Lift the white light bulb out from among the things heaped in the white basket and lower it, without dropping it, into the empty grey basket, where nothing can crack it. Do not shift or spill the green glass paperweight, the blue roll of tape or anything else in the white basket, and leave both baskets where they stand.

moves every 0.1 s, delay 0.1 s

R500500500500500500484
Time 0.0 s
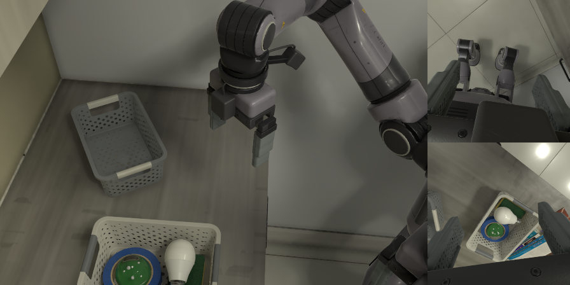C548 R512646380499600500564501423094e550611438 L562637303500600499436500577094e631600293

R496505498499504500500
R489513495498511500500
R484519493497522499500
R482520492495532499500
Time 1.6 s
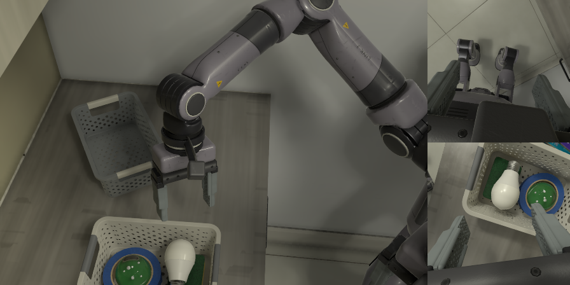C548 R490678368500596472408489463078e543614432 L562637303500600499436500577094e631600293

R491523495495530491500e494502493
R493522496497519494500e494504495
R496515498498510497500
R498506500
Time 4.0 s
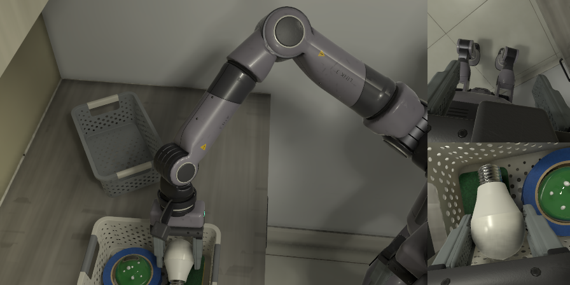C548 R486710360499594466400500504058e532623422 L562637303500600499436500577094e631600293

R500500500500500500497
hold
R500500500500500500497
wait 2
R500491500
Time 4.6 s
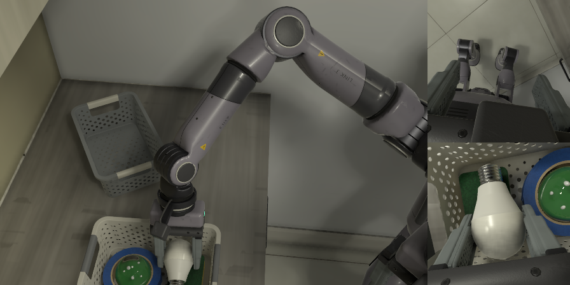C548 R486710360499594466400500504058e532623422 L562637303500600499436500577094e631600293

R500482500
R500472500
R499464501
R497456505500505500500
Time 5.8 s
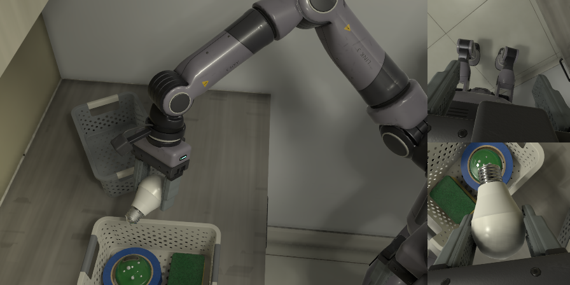C548 R473684382478594474424501565058e544611430 L562637303500600500436500577094e631600293

R478502541500534500500e500500499
R477501541500533500500e497501496
R478502541501533500500e494501492
R478502541501534500500e492505493
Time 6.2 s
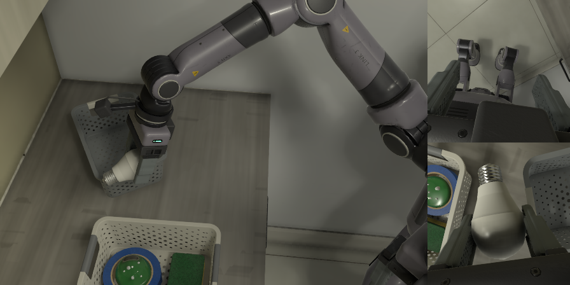C548 R462685400468594487465501594058e544611430 L562637303500600499436500577094e631600293

R479502542501534500500e489508492
R480504542500533499500e486509489
R480505540500532500500e483512486
R483509536501527500500e483516489
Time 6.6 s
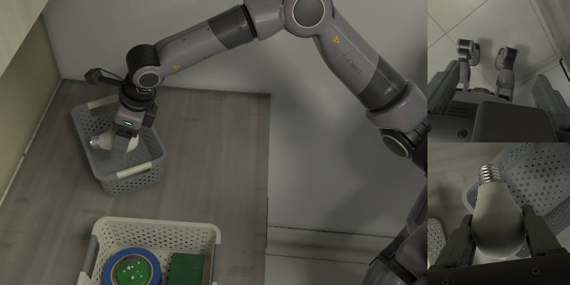C548 R453686418467594504515501599058e540614426 L562637303500600499436500577094e631600293

R486512530501520500500
R489512522500512500500
R492510515500506500500
R496506508
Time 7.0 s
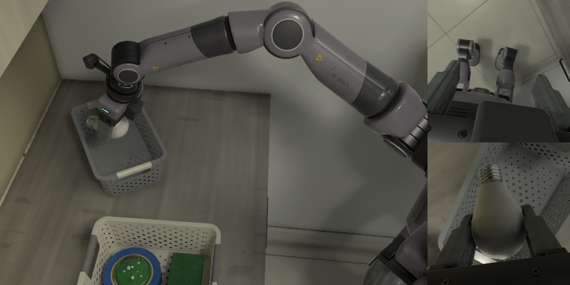C548 R446690431470594515545500589058e533622423 L561637303500600499436500577094e631600293

hold
hold
hold
R502509500501500501500
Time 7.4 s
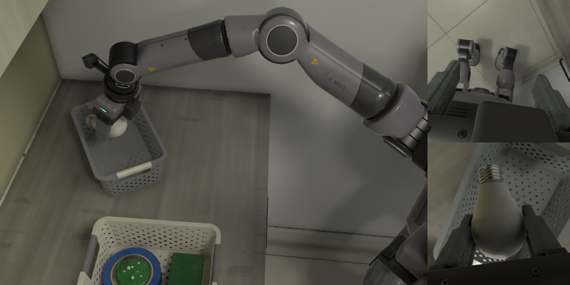C548 R445691433470594515546500589058e532624423 L562637303500600499436500577094e631600293

R504520499
R504530500
R502536500
R501537500
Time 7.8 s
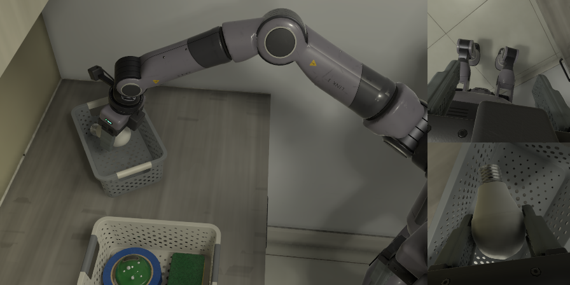C548 R446701433469594516546500589058e532625424 L562637303500600499436500577094e631600293

R501533500
R500526500
R500521500
R500514501
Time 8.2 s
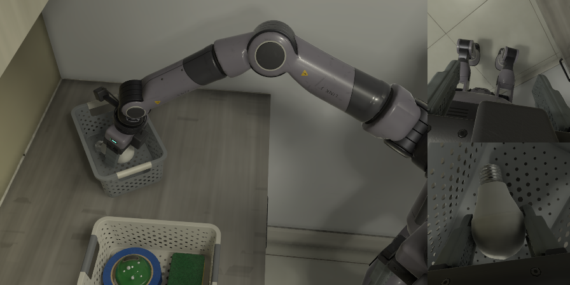C548 R446714432469594516546500589058e528631423 L562637303500600499436500577094e631600293

R500509500
hold
hold
R500503500
hold
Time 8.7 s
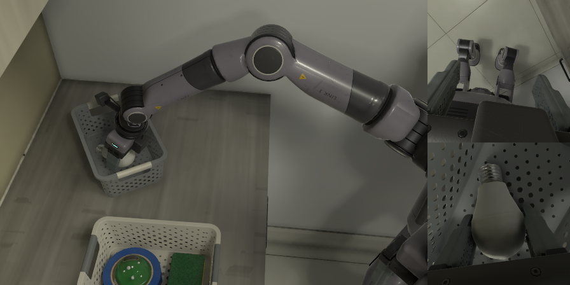C548 R446717432469594516546500589058e528633423 L562637303500600499436500577094e631600293

R500503500500500500519
hold
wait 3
R500500500
R501498500
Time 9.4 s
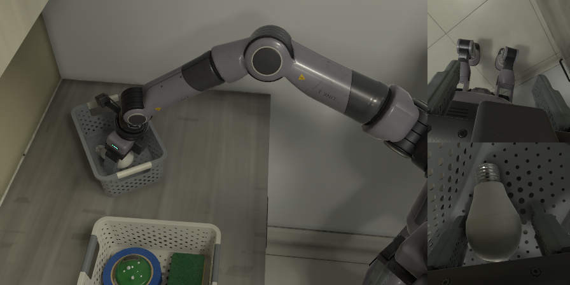C548 R446718433469594516546500589077e527633423 L561637303500600499436500577094e631600293

R500491500
R500482500
R500473499
R500468500
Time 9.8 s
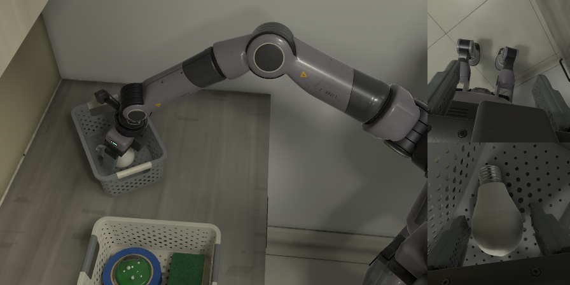C548 R446714433469594516546500589077e528631423 L561637303500600499436500577094e631600293

R499462500
R500460500
R500461499
R500466500
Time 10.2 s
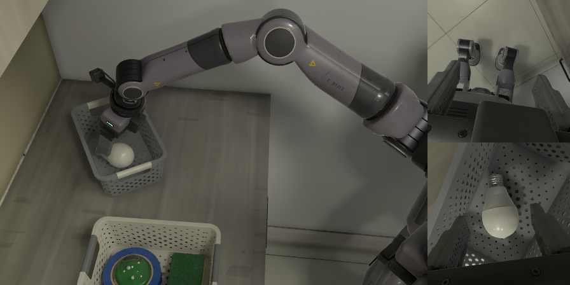C548 R446698433469594516546500589077e532624424 L562637303500600499436500577094e631600293

R499472500500499499500
R499477500
R500487500
hold
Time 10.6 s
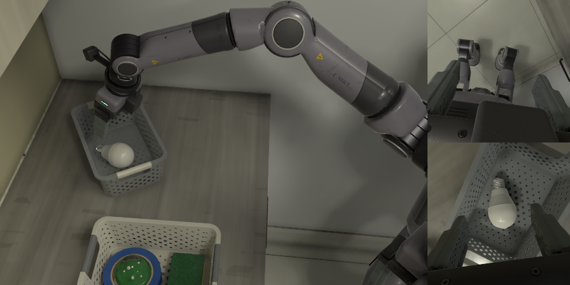C548 R446685432469594516546500589077e534621424 L562637303500600499436500577094e631600293

hold
hold
R500500500
hold
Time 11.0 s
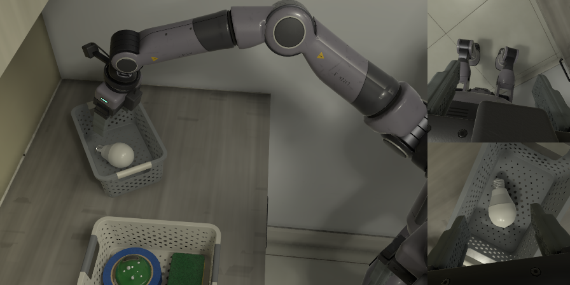C548 R447685433469594516546500589077e534620424 L562637303500600499436500577094e631600293

hold
hold
hold
hold
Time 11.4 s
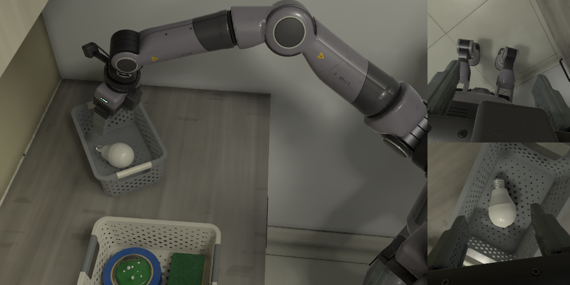C548 R446684433469594516546500589077e534620424 L562637303500600499436500577094e631600293

hold
hold
hold
hold
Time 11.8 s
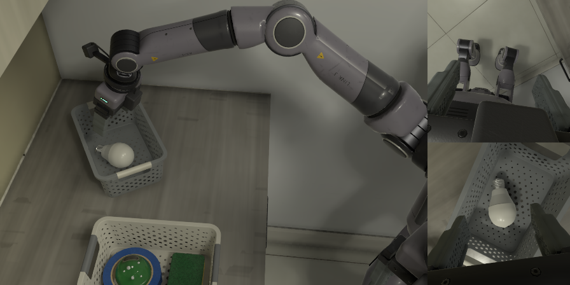C548 R446684433469594516546500589077e534620424 L562637303500600499436500577094e631600293

done
